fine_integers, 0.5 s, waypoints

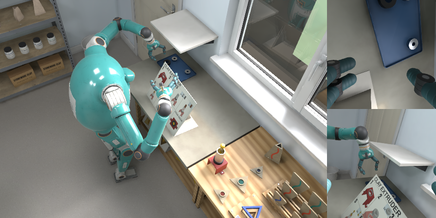R 306 -238 445, 37 93 -7, 89 -34 29, 126, tips 0 -75 146, 12 74 147, -12 74 147. L 451 202 223, 39 -4 -92, 91 -11 39, 65, tips 0 41 146, 12 -41 147, -12 -40 147. Base. Camera -163 -1346 1665, 24 58 -78, 93 -38 1
30619,-23772,44527,-14365,-13209,-16381,12610,0,-7488,14559,1152,7363,14674,-1152,7363,14674,45088,20160,22323,21055,18720,3838,6470,0,4141,14561,1151,-4065,14657,-1152,-4011,14681,0,0,0

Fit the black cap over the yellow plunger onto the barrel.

30579,-23779,44538,-14364,-13211,-16381,12610,0,-7487,14560,1152,7360,14675,-1152,7360,14675,45179,27111,14557,8876,25530,2272,6523,0,4168,14562,1152,-4097,14659,-1151,-4024,14676,-5,-8,1
